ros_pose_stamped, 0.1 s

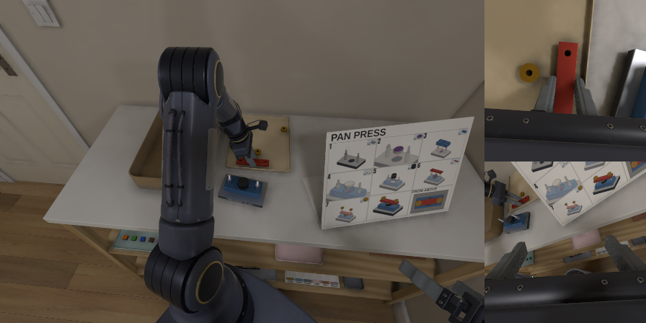R 306 -149 255, 52 56 -64, 42 -82 -38, 110. L 484 354 23, 20 -32 -93, -85 -53 0, 25. Base. Head 38 51. Camera 32 48 686, 50 39 -78, 62 -79 0
right_pose: {position: {x: 0.3064, y: -0.1488, z: 0.2552}, orientation: {x: -0.896, y: -0.136, z: -0.331, w: 0.264}}
right_gripper: {position: 0.1100}
left_pose: {position: {x: 0.4845, y: 0.3537, z: 0.0234}, orientation: {x: 0.859, y: -0.475, z: 0.166, w: 0.092}}
left_gripper: {position: 0.0255}
base: {forward: 0.0000, left: 0.0000, turn_left: 0.000}
head: {pan: 0.665, tilt: 0.887}

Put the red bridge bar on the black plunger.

right_pose: {position: {x: 0.3062, y: -0.1489, z: 0.2553}, orientation: {x: -0.895, y: -0.136, z: -0.332, w: 0.264}}
left_pose: {position: {x: 0.4737, y: 0.3485, z: 0.0474}, orientation: {x: 0.855, y: -0.483, z: 0.164, w: 0.094}}
left_gripper: {position: 0.0183}
head: {pan: 0.662, tilt: 0.887}
